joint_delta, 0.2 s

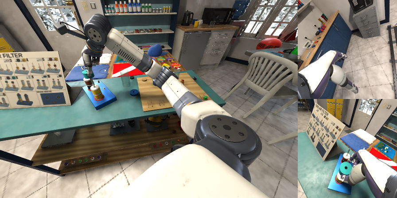R joints 77 33 -44 94 57 -93 60, 637 -140 204, 4 36 -93, 99 -14 -1, 25, tips 15 19 124, 15 74 125, 6 45 63, -10 42 56, -22 42 51. L joints 83 135 -59 105 67 -98 61, 100 731 205, 0 0 -100, 12 -99 0, 96, tips 15 12 123, 21 -106 124, 4 -106 125, -13 -107 122, -28 -104 102. Torso joints 531. Base. Head -43 44. Camera 110 -56 447, 53 -49 -69, -68 -73 0

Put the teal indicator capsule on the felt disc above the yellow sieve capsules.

R459512494523483527505485t501514498i502486498m500500500r500500501l501500500 L500500500501500500500500
